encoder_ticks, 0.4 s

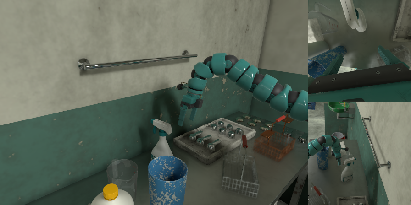R joints 59 36 -30 6 24 -37 10, 739 -245 344, 13 14 -98, 7 -99 -14, 102. Torso joints 801. Camera 322 465 728, 61 -71 -35, -76 -65 1
2719,2453,1702,2115,2324,1624,2156,102,801

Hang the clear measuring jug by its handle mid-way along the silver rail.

2580,2425,1770,2113,2383,1688,2073,92,797
